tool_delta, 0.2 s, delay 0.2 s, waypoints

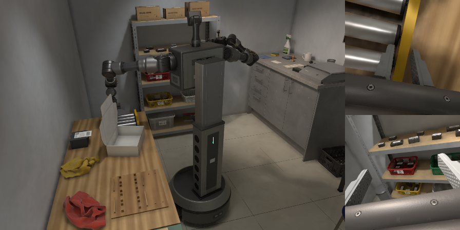R 307 429 2394, -53 7 84, 85 3 53, 110. L -496 895 1774, 8 93 -37, -97 -1 -23, 27. Base. Camera 964, -2 45 90, 100 4 0

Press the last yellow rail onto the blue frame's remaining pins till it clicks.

R499501500 L502500487500500501499 B500500500
